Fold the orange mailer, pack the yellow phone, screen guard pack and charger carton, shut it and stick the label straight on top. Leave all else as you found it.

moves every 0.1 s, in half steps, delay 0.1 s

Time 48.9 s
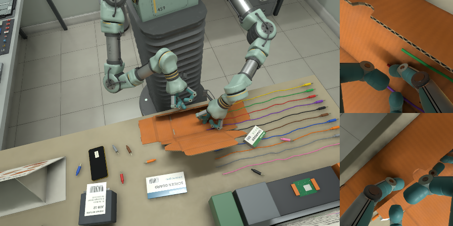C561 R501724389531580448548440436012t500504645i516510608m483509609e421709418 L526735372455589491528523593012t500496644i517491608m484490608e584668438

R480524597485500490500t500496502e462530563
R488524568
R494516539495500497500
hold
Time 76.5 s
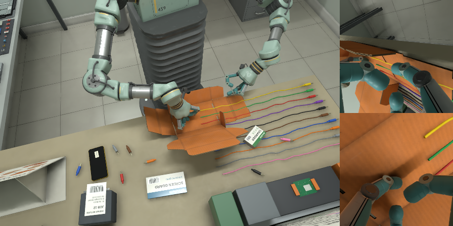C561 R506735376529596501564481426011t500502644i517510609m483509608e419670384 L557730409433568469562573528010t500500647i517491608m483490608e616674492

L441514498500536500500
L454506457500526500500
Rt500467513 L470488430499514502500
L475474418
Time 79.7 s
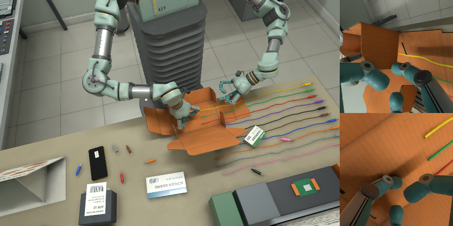C561 R506735376530596501564481426011t500502644i517510609m483509608e419670384 L547723395423561480553578535010t500500646i517491608m483490608e609675474

L521478488532472531500
L517480487532472532500
Rt500468512 L513482488535474534500
L511484488535476534500
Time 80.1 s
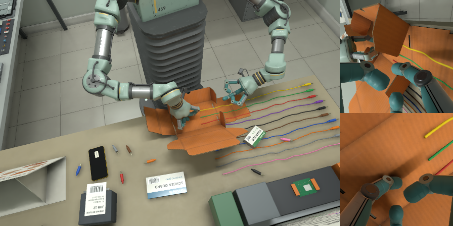C561 R506735376530596501564481426011t500502644i517510609m483509608e419670384 L550720393418553478536577552010t500500646i517491608m483490608e610675475

L511484488535478534500
L509486487536480533500e480524487
Rt500468513 L507488488536482533500e471536487
L505490488539484535500e465542485
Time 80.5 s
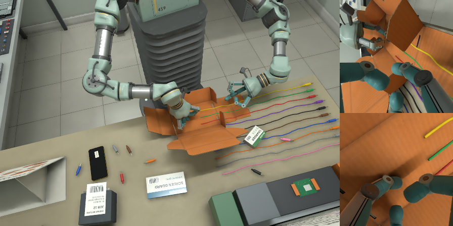C561 R506735376530596501564481426011t500502645i517510609m483509608e419670384 L552718391412541477514569571010t500500646i517491608m483490608e608678473

L505492488539484535500e464538483
Rt500466512 L505494488538486531500e465534479
L504496491533490528500e469528478
L502498493527494521500e472524481
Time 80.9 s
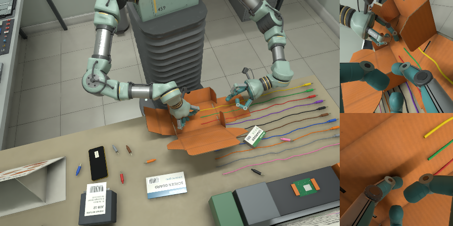C561 R505734376530595501564481426012t500503646i517510609m483509608e419670384 L553717390408532477499557582010t500500646i517491608m483490608e604682472

Rt500463511
hold
hold
Rt500462511
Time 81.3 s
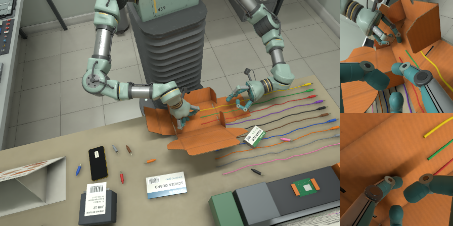C561 R505734376530595501564481426011t500502646i517510609m483509608e418670384 L553717389406527478494548587010t500500646i517491608m483490608e601685470

Rt500465511
Rt500466510
Lt500505503i502499505m499499505
Rt500467510 Lt500533508i515491523m486492523
Rt500466511 Lt500572502i546473533m454473533
Rt500468511 Lt500591484i570459518m430459518
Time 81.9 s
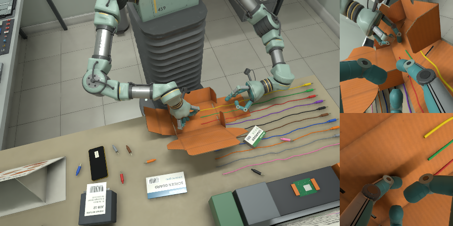C561 R506735376530596501564481426011t500502645i517510609m483509608e419670384 L553717389406527478494548587051t500532654i530483631m470483631e601685470

Rt500469511 Lt500576474i565462498m435462498
hold
Lt500518487m484491490
Lm494497496
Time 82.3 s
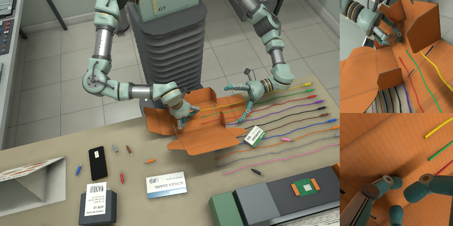C561 R506735376529596501564481426011t500502644i517510609m483509608e419670384 L553717389406527478494548587142t500605630i593446631m408446631e601685470

hold
L487504498
L469512492i501500499e475520486
L444520485e457536481
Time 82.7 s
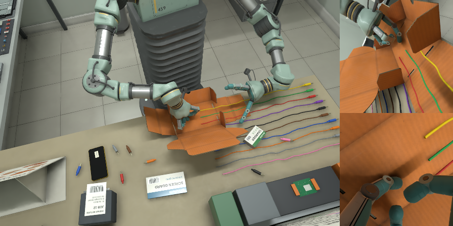C561 R505735376529596501564481426011t500502644i517510609m483509608e419670384 L553717389406527478494548587142t500609627i594445629m404444629e601685470

L423526476e441548475
Rt500468512 L409524474e440546473
L406520475500500500500
L413512479
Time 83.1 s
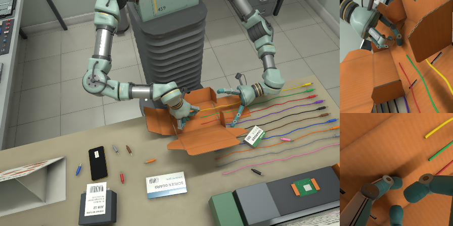C561 R505735376530596502564481426011t500502644i517510609m483509608e419670384 L542721386406527478494548587142t500609627i594446630m404445629e594691468

L426504481
L444500487t500492507i492505506m509505506
Rt500468513 L467496493t500498502i497502503m504502503
L482492497t500496503i495503505m508504507
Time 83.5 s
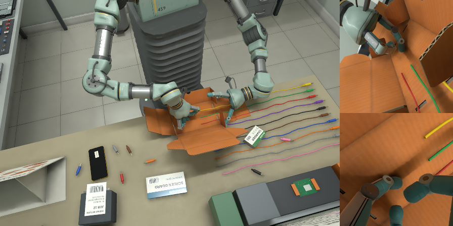C561 R505735376529596502564481426011t500502644i517510609m483509608e419670384 L532722383406527478494548587142t500607629i591448632m404445628e588694466

L488488501i498501502m506502505
Rt500467512 L494484502t500498501
Rt500468511 L496478501
Rt500466511 L498476501
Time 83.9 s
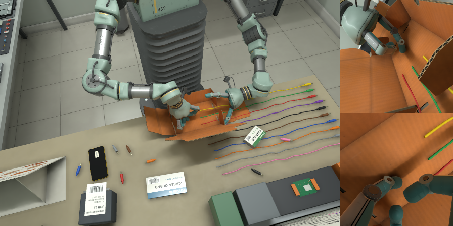C561 R505734376529596501564481426011t500502646i517510609m483509608e418670384 L531721383407528478493548588142t500606629i588449635m405446629e588694466

L500474500
L502474501t500497502i497501502m508502506
L504474501
Rt500465511 L504476501
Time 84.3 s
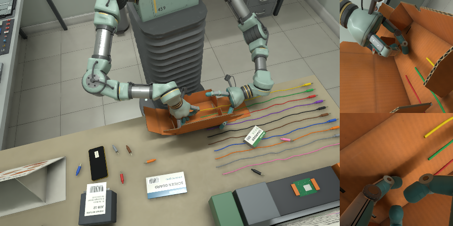C561 R505734376530596501564481426011t500502646i517510609m483509608e418670384 L532719383406527478493548588142t500606630i587450636m407447631e589694466

Rt500466511 L504480501t500497502i498501501
L502484501t500494504i496503501m507503504
Rt500467511 L503490503i496503502
Rt500468510 L503496503t500495504
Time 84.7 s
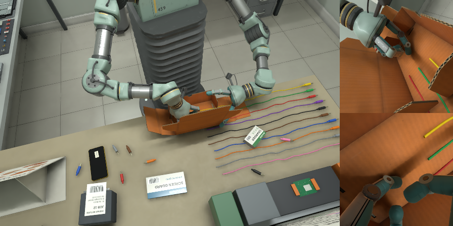C561 R505734376530596501564481426011t500501646i517510609m483509608e419670384 L532716383406527478494548587142t500602632i583452638m412449634e591693466

L505500503t500495504i497502502m505503503
Rt500469510 L504502501t500494505i495503503m506504504
Rt500470511 L502502501t500493505i493504504m507505505
Lt500492505i492504504m508505505
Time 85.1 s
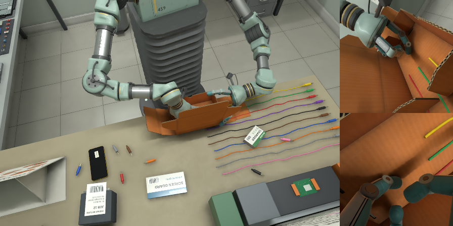C561 R505735376529596502564481426011t500501644i517510609m483509608e419670384 L533716384406527479494548587142t500597636i578455641m418452638e591692466

Lt500491505i492505504m508506505
Rt500471512 Lt500491505i492505504m509507505
Lt501487507i488507505m514510508
L496498501500500500500t501490506i493504504m510508507
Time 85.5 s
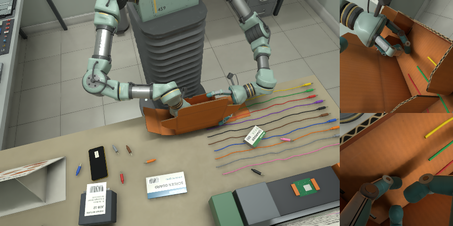C561 R505735376529596501564481426011t500502644i517510609m484509608e419670384 L534716384406527479494548587142t500591640i568461646m422454640e591692466

Lt501493504i499500501m506506505
Rt500470512 Lt501496503i505497499m503505503
Rt500469512m499501501 Lt501497501i507495497m502504502
R495514505 Lt501498501i507496497m501504501
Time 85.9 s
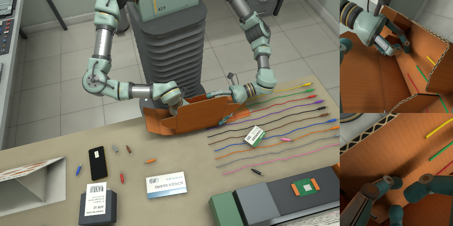C561 R505735376529596501564481426011t500502644i517510609m484509608e419670384 L534716384406528479495548587142t500591641i567461647m422454641e591692466

R498498501m499502501 Lt501498501i506496497m501503501
R498482509505500503500 Li505497498m501502501
R495468526
R488446537502496501500t500474509 Lt500497502i503499499
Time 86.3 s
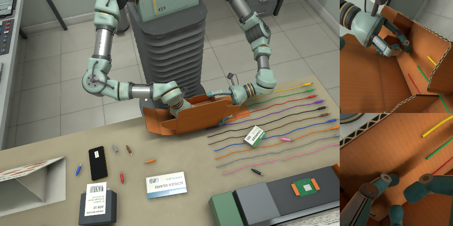C561 R506733376529596502564482425014t500493650i517510609m484510609e419669384 L534716384406527479494548588142t500594640i574457644m420453640e591692466

R481424537500492500500t500477506
R466396520496482495500m500499500 Lm501502501
R447378505492472488500t500516496 Li501499499
R419378492489464484500t500524493 Lm501501501
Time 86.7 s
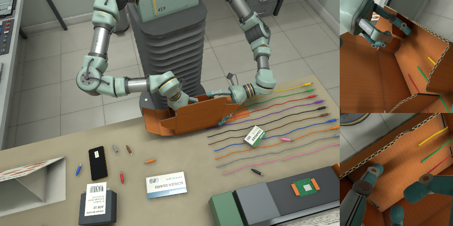C561 R503722380529596503567481429032t500467657i517510609m483510609e416664382 L533716383406527479494548587142t500593641i576456643m420454640e591692466

R395390482487462483500t500525493
R375408475487462485500t500515494
R361424471486466487500t500510495
R354436469486470487500
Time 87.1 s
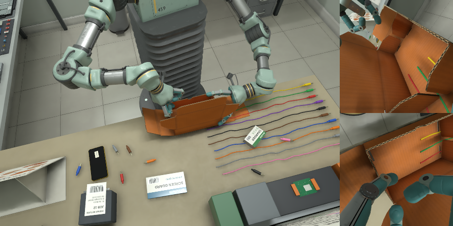C561 R488706377537593503578471444013t500496649i517510609m483510609e399654385 L533716384406527479494548587142t500592641i577456642m420453640e591692466

R351446467485474485500
R352468469488480480500
R356498470492484473500
R375540475496490464500
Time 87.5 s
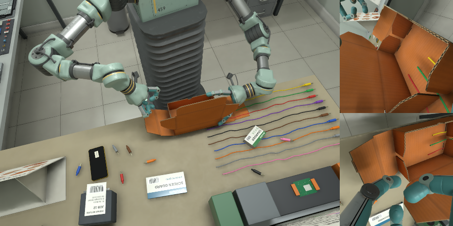C561 R466699373544590502581461457010t500500647i517510609m483510609e378647397 L533716384406527479494548587142t500592641i577456642m420453640e591692466

R400584478498494457500
R431606482497494453500
R456608483495490452500
R474592482491482455500
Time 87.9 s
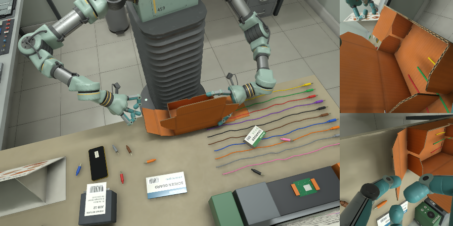C561 R452710370562578504573444460010t500500647i517510609m483510609e363647411 L533716384406527479494548587142t500592641i577456642m420453640e591692466

R486574481489474460500 Lt500499500
R495554481488470464500 Lm500501500
R499538484487470470500 Lt500501500m499500500
R501524489490478478500 Lt500502499i502499499m498499499
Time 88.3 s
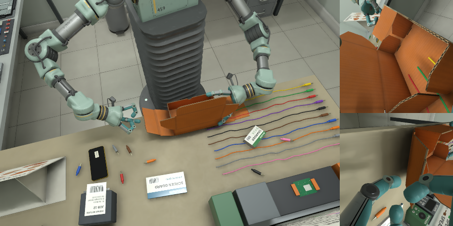C561 R450722366578562511563427473010t500500647i517510609m483510609e365657413 L533716383406527479494548587142t500593640i577456642m420453640e591692466

Lt500503498i503498498m497498498
R502504501496494495500 Lt500504497i504497497m497498497
Lt500507494i507496494m494497494
Lm494498495
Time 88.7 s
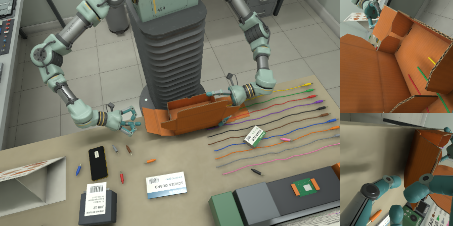C561 R450723366580558513560423479010t500500647i517510609m483510609e367660412 L533716383406527479494548588142t500597638i580454640m417450638e591692466

Lt500504496i505497496m494499495
L501498502
hold
Lt500499500i501500499
L501498504t500498501
Lt500499501i498502502m501501501
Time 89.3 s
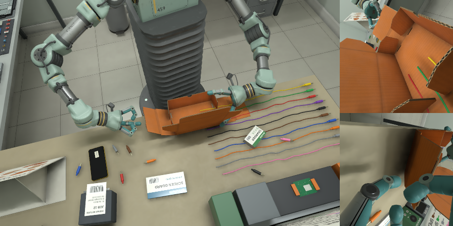C561 R450723366580558513560423479010t500500647i517510609m483510609e367660412 L533716383406527479494548587142t500602633i586451635m413449634e591692466

Lt500496503i493504505m506504504
Lt500492505i487508508m513507508
L501498504t500489506i484509508m516510509
Lt500493504i491505505m509506506
Lt500494504i495503503m505504504
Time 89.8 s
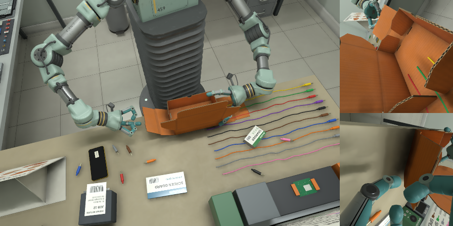C561 R450723366580558513560423479010t500500647i517510609m483510609e367660412 L533717384406527479494548587142t500596636i575457642m421453639e591692466

Li500500501m501502502
Lt500496504m501502502
Lt500496503
R505494503499500498500 Li501499500m501502501
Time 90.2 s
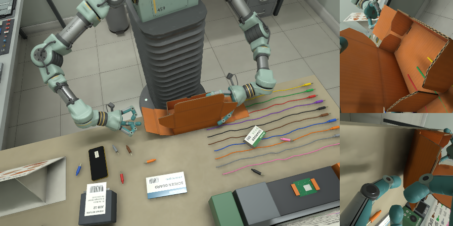C561 R450723366580558513560423479010t500500647i517510609m483510609e367660412 L533717384406527479494548588142t500593639i571459645m423455641e591692466

R519486507502498491500 Lt500498501i502499500m500502501
R537478512504498486500
R552470516514502484500 Li502499500
R561464518525506487500 Li501499499m501501501
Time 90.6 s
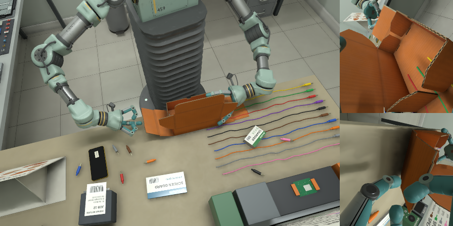C561 R452722366582556514558421479010t500500647i517510609m483510609e367661412 L533717384406527479494548588142t500592640i573458645m421454641e591692466

R565462517535512490500 Li501499499
R568462518537514492500
R572462519537514492500 Lt500499501
R572464521535514492500e523524487
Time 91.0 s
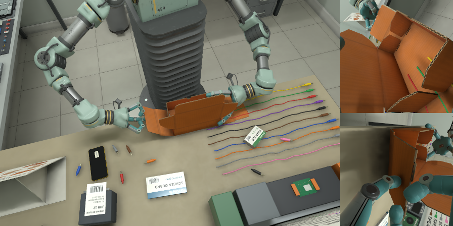C561 R462717369586547518551422463010t500500647i517510609m483510609e370663409 L533717384406527479494548587142t500592640i574457644m420454641e591692466

R570470520536516494500e526528489 Li501500500
R563478517540518495500e525532493
R552488516543520498500e524532495
R546492514548520499500e524534497
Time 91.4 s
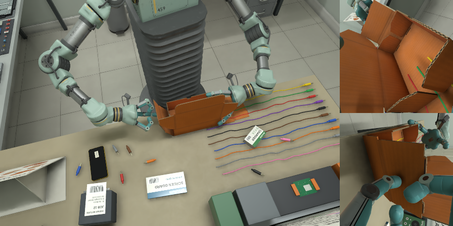C561 R471713371589542519545428447010t500500646i517510609m483510609e373666408 L533717384406527479494548587142t500593640i575457644m420453641e591692466

R539496514549520503500e522534498 Lt500498501m503502502
R537496512549520503500t500499501
R532498512549518505500i499500499
R528498511547518505500e518522497 Lt500499501m503502502
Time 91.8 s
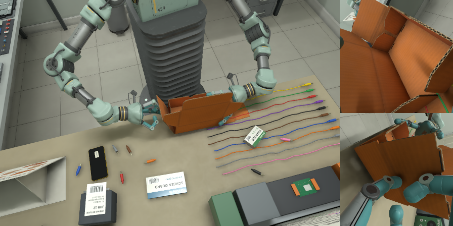C561 R477712372591537520539444427011t500501646i517510609m483510609e375670408 L534717384406528479494548588142t500594640i575457644m419453640e591692467

R521500509541516505500t500498502 Lt500499500m501501501
R517500508533512505500t500496503 Lt500501499i501499499m500500499
R512502505522508504500i500501501 Lt500502498i502499498m500499499
Rt500494503 Lt500504497i504498497m499499499
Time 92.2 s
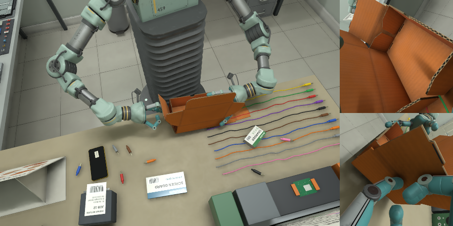C561 R480712373592534520532463413011t500503645i516509607m483510609e377672408 L534717384407528478494548587142t500594639i575457644m416452638e592692467

Rt500494503 Lt500504497i505497497m499499499
R505500505t500494503i501501501
Lt500501499
Rt500495503
